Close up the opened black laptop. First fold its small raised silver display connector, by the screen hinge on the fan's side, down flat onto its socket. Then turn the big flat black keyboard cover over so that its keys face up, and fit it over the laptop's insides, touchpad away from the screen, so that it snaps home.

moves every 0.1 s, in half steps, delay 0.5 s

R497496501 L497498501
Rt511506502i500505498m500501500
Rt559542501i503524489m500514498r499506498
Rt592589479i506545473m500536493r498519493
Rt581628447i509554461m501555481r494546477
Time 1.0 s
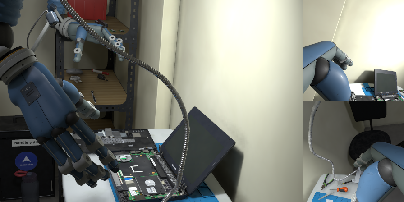C519 R477596446559568543531530410154t526483696i537667699m507668700r478668694e430446484 L450591638533554423406518473154t526517696i537333699m507332700r478331694e398465658

Rt518636426i507536470m501557468r494546474
Rt472598442m501531479r494537473
R496496503t469546474i501508491m500516485r497514487
Rt485511496i499503496
Rt496487511i489469523m499465523r501482515
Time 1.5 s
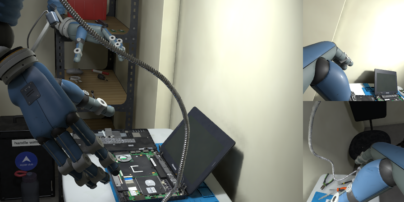C519 R477597446559568543531530410139t586522697i540688689m507684698r477676691e430446484 L450591638533554423405518473154t526517696i537333699m507332700r478331694e398465658

Rt487465519i485414540m499388529r504416532
Rt471444516i488376529m502343478r509356494
Rt452432499i496404509m504376432r510366432
Rt456444492i500452496r508427421
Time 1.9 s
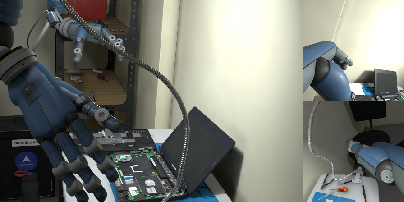C519 R477597446559568543531530410044t600660622i546720665m508739668r470726661e429446484 L450591638533554423405518473154t526517696i537333699m507332700r478331694e398465658

Rt470466489i501485496m502489470
Rt484486492i501496499m500497489r501498489
Rt496498495i501494498m500500492r500501493 Lt500499500i500501500m500501500r500501500
R502500510498494499500t498500497i501495499 L501504498496496498500t500491502i500509501m500509500r500509500
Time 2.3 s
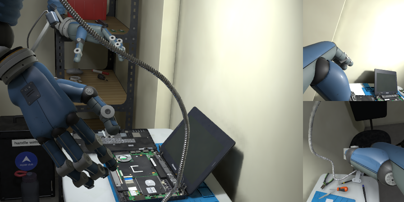C519 R477597446559568544532531410000t584629641i530633705m506625693r474636691e429446483 L450591638533554423405518473154t526517696i537333699m507332700r478331694e398465658

R510502525494486499500t498500497m500501497 L508516493492490498500t500489502i500512501m500512500r500512500
R517508547490474497500t498501497 L515536488487480498500t500484501i500514501m500512500r500512500
R524512566487464498500 L524552483485470499500t500488500i500512500m500512500r500512500
R528514577487458495500e521540551 L528566485485464499500t500491499i500511500m500512500r500512500
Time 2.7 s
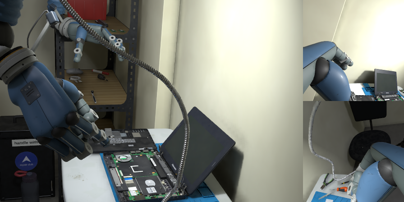C519 R477596446559568543531530410000t540571633i531582700m511570626r482563612e429446484 L450591638533554423405518473154t526517696i537333699m507332700r478331694e398465658

R527516583485454494500e521544556 L530574486486462502500t500489500i500511500m500512500r500512500
R524516584483454494500e520548557 L527580491489460503500t500488500i500511500m500512500r500512500
R522518585484454492500e519546555 L525586495490460506500t500488500i500511500m500512500r500512500
R521516587483456489500e517548558 L521592499493458510500t500490500i500511500m500512500r500512500
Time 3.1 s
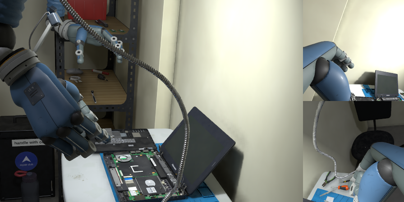C519 R478598449556569545538528412000t537571629i532577698m511570620r482565607e431447486 L452593637537551422407518468134t527505699i537346700m507344700r478343694e398468659

R517518585483456489500e516550557 L519602503493458514500t500491500i500512500m500512500r500512500
R518518588484456487500e514554561 L515610506495458518500t500490500i500512500m500512500r500512500
R516518587484456487500 L512620506498458521500t500491500i500512500m500512500r500512500
R513520588485458486500 L509626505498460526500t500491500i500512500m500512500r500512500e513578471
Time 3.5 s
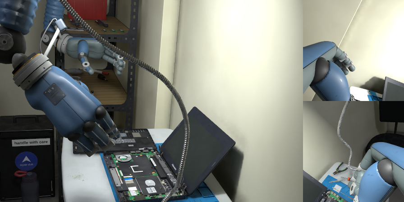C519 R483601465544573553562518424000t537571628i532577698m511570620r482565607e434455497 L459607635554544429417513445101t527488698i537363700m507361700r478360694e402485663

R513518585484460483500 L503630504499460529500t500491500i500506500m500511500r500511500
R513518581484464483500 L497632501497462532500t500490500i500506500m500505500r500505500
R512516578484466483500 L495632497496466534500t500501500i500502500m500501500r500503500
R512514573487470482500 L493632492495470536500t500492498i500509498m500503499
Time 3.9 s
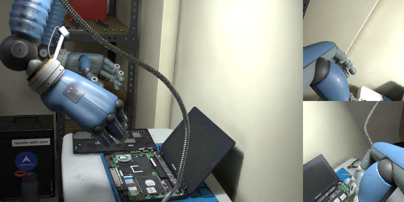C519 R486605477535576555579508439000t537571628i532577698m511570620r482565607e436461504 L463622636566545440430506429077t527478698i537376700m507374700r478374694e403495662

R509516570487472482500e501550550 L489634486492472537500t500497500i500501500m500502500
R511516566487474482500e500552549 L486632479492474538500t500495500
R512518565487476482500e497550555 L485630472487478538500t500498500i500500501m500501500
R512518565487478482500 L487626464484480539500t501486497i500508498m500504499
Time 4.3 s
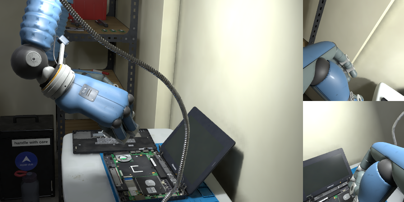C519 R488609492528579555591495460000t537571628i532577698m511570620r482565607e437469514 L465644637570554454448495415054t527467698i537386700m507388700r478387694e405509658

R513518563488480480500 L488624458481482537500t499499500i500499500m500499500
R514518561488482480500e495538531 L492620449476486535500m500499500
R515518559486484479500e499526515 L494618441472488533500t499507502
R516520556485486481500e504518497 L502612436465490529500
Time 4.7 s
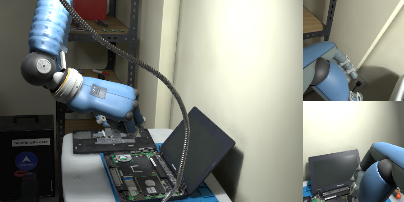C519 R491612505527581552596482479000t537571628i532577698m511570620r482565607e436478525 L463671635565567464468480407047t527462698i537390700m507389700r478388694e405522653

R518520557485488481500e505512494 L508604432460492525500
R520522553484492483500e504516497 L514592433457494518500
R522522549484494483500e502520505 L516582438456496511500
R524524546483496485500e502520505 L511568452455496504500
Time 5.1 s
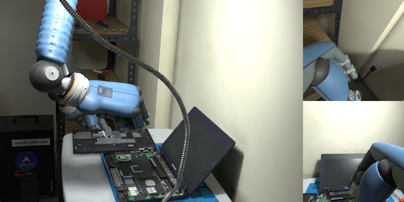C519 R494616515530582549595470492000t537571628i532577698m511570620r482565607e435484531 L461694627554574460483463409044t526459697i537390700m507390699r478388694e403534650

R525524544483498485500e505518494 L500558469454494499500
R528524541482498486500e507512490 L475546492454492497500
R529526540480498490500e504514497 L446536513454488497500
R532522539481496493500e497512510 L415518530456482498500
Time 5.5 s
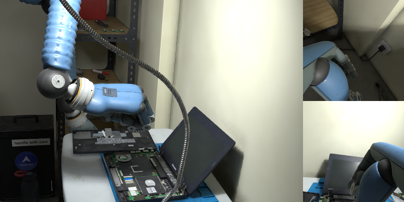C519 R497620523535583544592461501000t537571628i532577698m511570620r482565607e435485531 L462710616546571447493444418046t526461698i537389700m507390699r478388694e399545650

R532518539482494495500e495510513 L392498539459476501500e362570638
R530514538481492497500e500502500 L384466537461472505500e372534641
R529506535482488500500e502496496 L391432529465470507500e387500633
R525504531484486501500e500496500 L405404523468470506500e399478628
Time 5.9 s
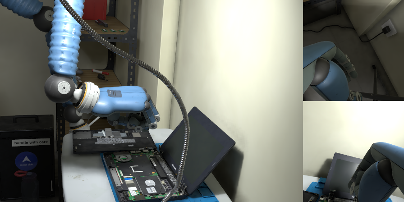C519 R502625530542584536588453507000t537571628i532577698m511570620r482565607e436487531 L464721607547556431497423436046t526461698i537389700m507390699r478388694e387563658

R520502526486486502500 L423384519471470503500
R515500523488486501500 L444370516475472501500
R512498520488486501500e501500498 L460362516477474497500
R511496517489486499500e506494483 L472358515480476494500
